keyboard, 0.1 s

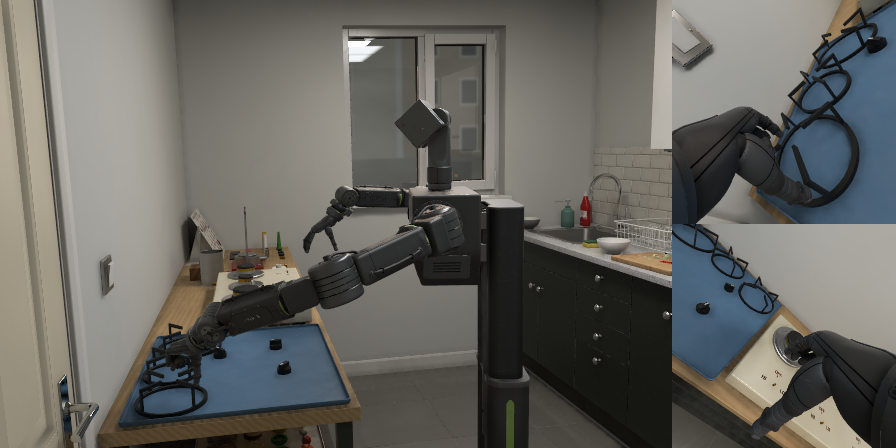R -61 353 1936, 1 100 0, -99 1 -16, 81, tips 13 -11 103, 18 89 104, 3 90 105, -10 91 102, -23 86 87. L -373 520 1283, -18 97 13, 79 22 -57, 48, tips 13 2 104, 12 -81 105, 5 -37 63, -8 -34 56, -18 -33 50. Base. Camera 609, 0 14 99, 100 3 0

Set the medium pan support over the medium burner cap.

L> f5 w1
